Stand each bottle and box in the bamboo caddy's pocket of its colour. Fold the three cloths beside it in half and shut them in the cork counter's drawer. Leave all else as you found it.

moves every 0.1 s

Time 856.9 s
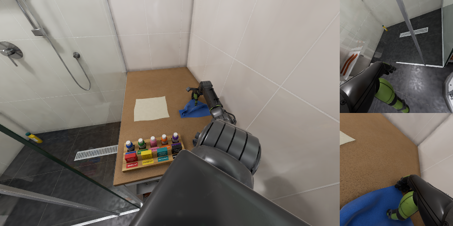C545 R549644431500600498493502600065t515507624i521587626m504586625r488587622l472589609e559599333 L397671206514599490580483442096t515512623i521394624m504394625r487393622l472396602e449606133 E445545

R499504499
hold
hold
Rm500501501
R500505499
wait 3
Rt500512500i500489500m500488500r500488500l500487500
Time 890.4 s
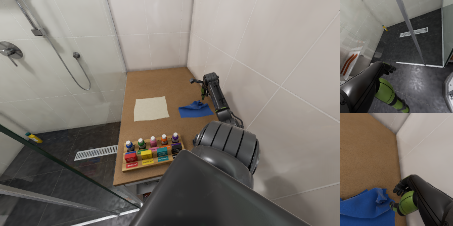C545 R561626421505600498527500596025t515527624i521567626m504567625r487567621l472570609e564601327 L397671206514599490580483442096t515512623i521394624m504394625r487393622l472396602e449606133 E445545

R499502503t500504500i500498500m500499500r500498500l500498500
R498505507500500501500t501509498i500495499m500498499
R498508511499500502500t500504499i500498499m500499499l500498500
R498511514499501502500t500498500i501500500m500499500
R498512515499500502500i500501501
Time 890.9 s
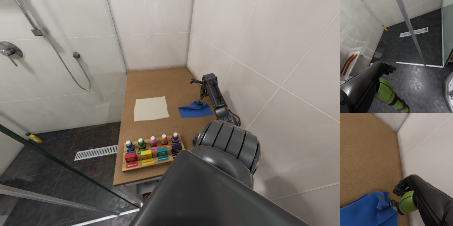C545 R561631427502600497527502596019t515531624i521564625m504565625r487565621l472567609e562599330 L397671206514599490580483442096t515512623i521394624m504394625r487393622l472396602e449606133 E445545

R499512515499500502500
R499512513499500502500
R498514510499500502500
R498515505
R499516501
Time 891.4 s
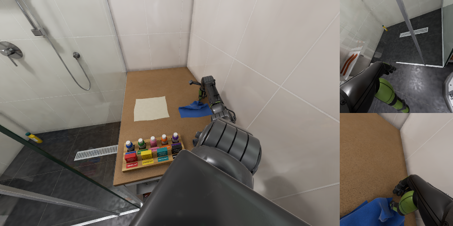C545 R560639432499600495527505596021t515529624i521564626m504565625r487565621l472567609e558597335 L397671206514599490580483442096t515512623i521394624m504394625r487393622l472396602e449606133 E445545

R499514499
R499509499
R499505499
hold
hold
R500498499
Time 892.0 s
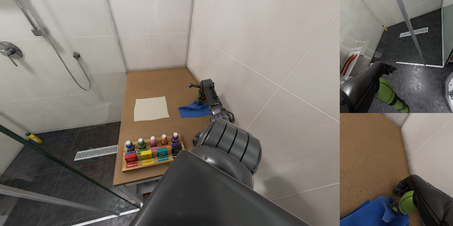C545 R560643432499600495527505596021t515529624i521564626m504565625r487565621l472567609e557598335 L397671206514599490580483442096t515512623i521394624m504394625r487393622l472396602e449606133 E445545

Rt500504500i500494499m500496500r500496500l500495500
hold
R499499498t500504500i500494500m500496500r500496500l500495500
Rt500503500i500496500m500496500r500496500l500495500
R499499498t500503500i500496500m500496500r500496500l500495500
